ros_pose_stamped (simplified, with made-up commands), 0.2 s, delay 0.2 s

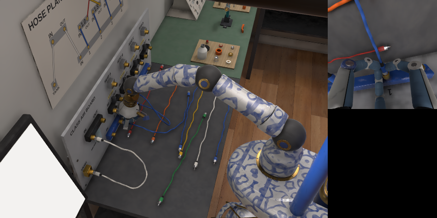R 716 78 862, 19 5 -98, 50 86 14, 8, tips 0 -13 130, 9 10 131, -9 -5 129. Base. Camera 30 853 2029, 37 -58 -72, -85 -52 -1
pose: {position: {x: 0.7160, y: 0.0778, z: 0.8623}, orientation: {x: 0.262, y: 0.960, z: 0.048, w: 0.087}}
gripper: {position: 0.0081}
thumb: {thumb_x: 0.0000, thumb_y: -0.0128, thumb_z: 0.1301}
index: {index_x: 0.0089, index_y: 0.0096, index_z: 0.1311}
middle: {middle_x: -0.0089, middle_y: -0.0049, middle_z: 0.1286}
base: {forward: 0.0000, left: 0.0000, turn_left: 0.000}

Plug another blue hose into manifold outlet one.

pose: {position: {x: 0.7131, y: 0.0782, z: 0.8622}, orientation: {x: 0.261, y: 0.961, z: 0.044, w: 0.082}}
gripper: {position: 0.0000}
thumb: {thumb_x: 0.0000, thumb_y: 0.0005, thumb_z: 0.1216}
index: {index_x: -0.0086, index_y: -0.0062, index_z: 0.1132}
middle: {middle_x: 0.0090, middle_y: -0.0049, middle_z: 0.1147}
base: {forward: 0.0006, left: 0.0001, turn_left: 0.001}
